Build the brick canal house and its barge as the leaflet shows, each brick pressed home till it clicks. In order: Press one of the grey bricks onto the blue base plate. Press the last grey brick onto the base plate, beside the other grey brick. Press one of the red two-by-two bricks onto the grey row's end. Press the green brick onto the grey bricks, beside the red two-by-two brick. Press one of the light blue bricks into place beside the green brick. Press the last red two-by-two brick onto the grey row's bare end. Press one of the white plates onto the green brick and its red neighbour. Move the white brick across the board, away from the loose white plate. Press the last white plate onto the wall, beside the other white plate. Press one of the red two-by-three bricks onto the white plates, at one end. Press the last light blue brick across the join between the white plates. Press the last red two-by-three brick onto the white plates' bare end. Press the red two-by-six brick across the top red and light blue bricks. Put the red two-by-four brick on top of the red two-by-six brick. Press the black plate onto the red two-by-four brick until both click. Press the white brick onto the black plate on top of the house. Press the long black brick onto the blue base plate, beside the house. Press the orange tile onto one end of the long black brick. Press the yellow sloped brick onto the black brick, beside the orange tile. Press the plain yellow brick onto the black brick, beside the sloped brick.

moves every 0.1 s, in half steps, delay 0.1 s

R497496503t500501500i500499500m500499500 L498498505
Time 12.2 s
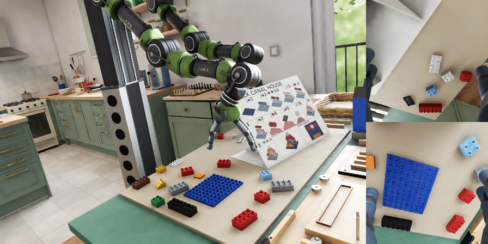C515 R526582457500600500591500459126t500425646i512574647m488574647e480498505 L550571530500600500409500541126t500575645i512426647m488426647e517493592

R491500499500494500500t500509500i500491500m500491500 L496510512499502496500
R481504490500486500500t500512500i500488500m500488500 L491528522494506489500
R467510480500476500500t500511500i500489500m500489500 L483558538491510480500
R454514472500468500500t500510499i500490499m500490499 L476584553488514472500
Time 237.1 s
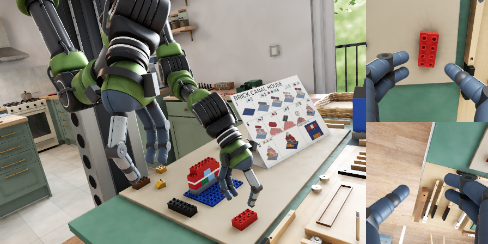C515 R479539344500600500541500591046t500468645i512530646m488531646e431513420 L521596401500600500560500420046t500532645i512469646m488469646e488516496

L501498504
hold
hold
L501532504500502500500
L503564503
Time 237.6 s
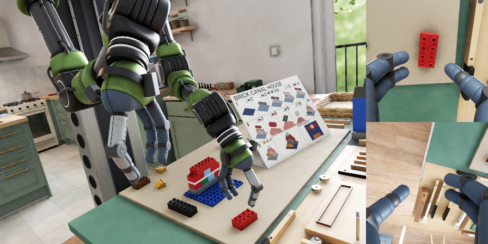C515 R478539344500600500541500591046t500468645i512530646m488531646e431513420 L521595402500600500560500420046t500532645i512469646m488469646e488516496

L503582503
L503574503
L501546502
hold
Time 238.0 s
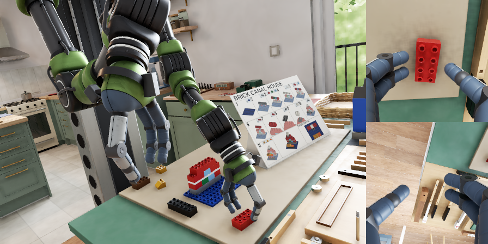C515 R479539344500600500541500591046t500468645i512530646m488531646e431513420 L522608402500600500559500419046t500532645i512469646m488469646e490513490

L497504503
hold
hold
hold
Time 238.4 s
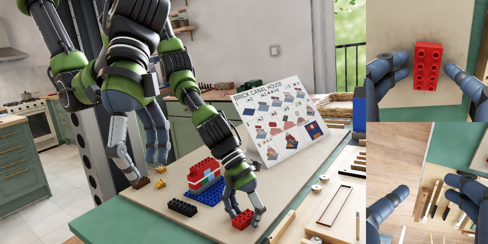C515 R478539344500600500541500591046t500468645i512530646m488531646e431513420 L521610402500600500559500419046t500532645i512469646m488469646e490512489

hold
L501498502t500496500i500505500m500505500
hold
Lt500496500i500505500m500505500
Lt500496500i500505500m500505500
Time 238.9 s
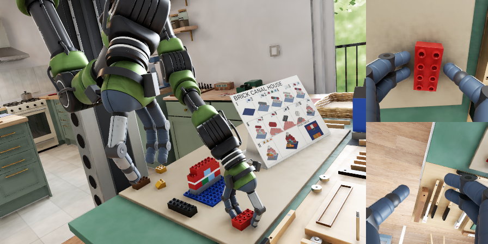C515 R479539344500600500541500591046t500468645i512530646m488531646e431513420 L522611402500600500559500419040t500529645i512472646m488472646e490512489

Lt500496500i500505500m500505500
Lt500496500i500505500m500505500
Lt500496500i500505500m500505500
Lt500496500i500505500m500505500
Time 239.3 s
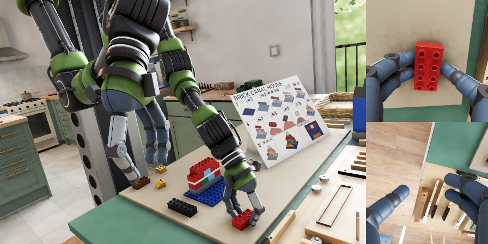C515 R478539344500600500541500591046t500468645i512530646m488531646e431513420 L522610402500600500559500419031t500525645i512477646m488477646e490512489

Lt500496499i500503499m500503499
Lt500487495i500510496m500510496
Lt500478491i500517494m500517494
Lt500476490i500519493m500519493
Li500519493m500520493
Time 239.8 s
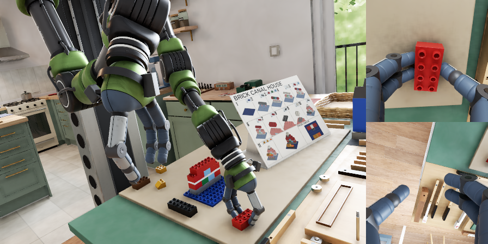C515 R478539344500600500541500591046t500468645i512530646m488531646e431513420 L522610402500600500559500419026t500522644i512479646m488479646e490512489

hold
L498484507
L495460515
L485442537500498500500
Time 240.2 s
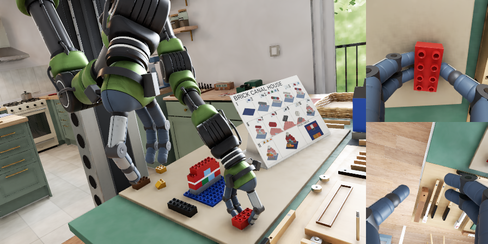C515 R478539344500600500541500591046t500468645i512530646m488531646e431513420 L521609402500600500559500419025t500522644i512479646m488479646e490512489

L472434571502496499500
L462438598503494501500
L455440613503492501500
L454444618503492501500
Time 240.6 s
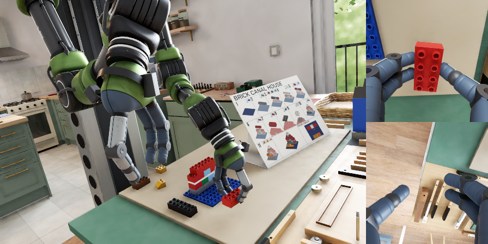C515 R478539344500600500541500591046t500468645i512530646m488531646e431513420 L517598414500600501561501421025t500522644i512479646m488479646e485519506

L454446618503492501500
L454446618503492503500
L454446618503492503500
L454448618503490503500
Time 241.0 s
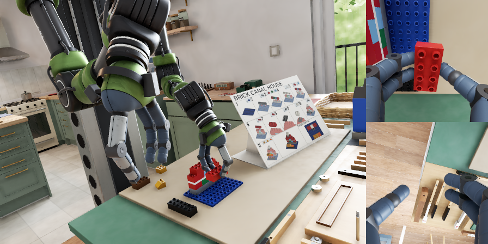C515 R478539344500600500541500591046t500468645i512530646m488531646e431513420 L509589434499600501565502424025t500522644i512479646m488479646e479523528

L454452618503490501500
L460472599503492501500
L473506569
L485524537
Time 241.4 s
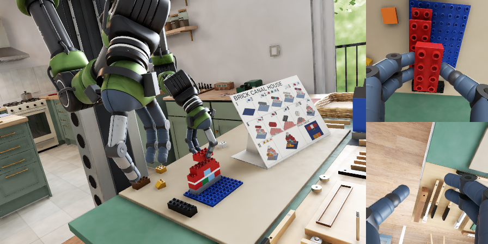C515 R478539344500600500541500591046t500468645i512530646m488531646e431513420 L501582453498600502569503428025t500522644i512479646m488479646e475522548

L495522515
hold
hold
hold
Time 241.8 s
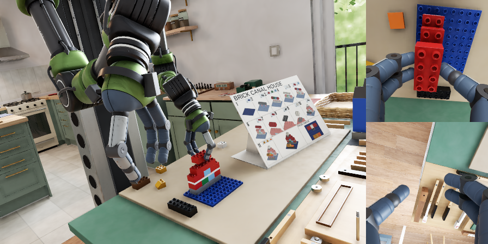C515 R479539344500600500541500591046t500468645i512530646m488531646e431513420 L500585456497600503569504428025t500522644i512479646m488479646e475521552

hold
hold
L501506502
L501510502497500499500
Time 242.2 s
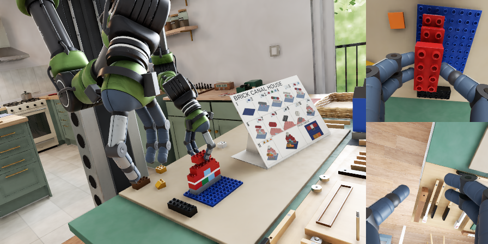C515 R479539344500600500541500591046t500468645i512530646m488531646e431513420 L500585456497600503569504428025t500522644i512479646m488479646e475521552

L500512500
L500508500
L500506500
L500502500
